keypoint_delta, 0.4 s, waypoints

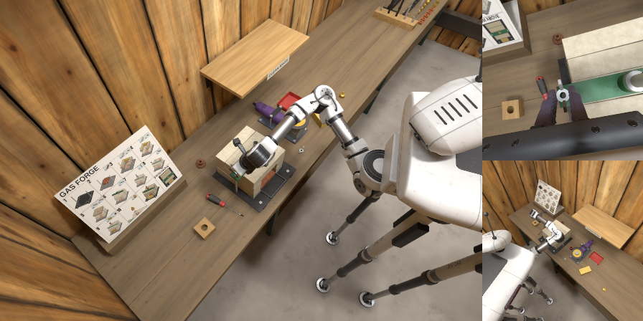R -37 1013 602, -38 87 32, 65 0 76, 21. Base. Camera 1252, -1 85 53, 100 1 0

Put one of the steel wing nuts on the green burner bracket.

R500508498505501507494501494
